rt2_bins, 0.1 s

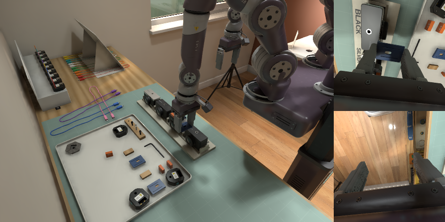R 348 44 220, 0 0 -100, 0 100 0, 94. L 207 402 118, 1 1 -100, -1 100 1, 51. Base. Camera -246 797 657, 65 -45 -62, -57 -82 0

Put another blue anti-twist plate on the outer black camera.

0 128 128 128 128 128 128 0 123 119 127 128 128 128 145 128 128 128
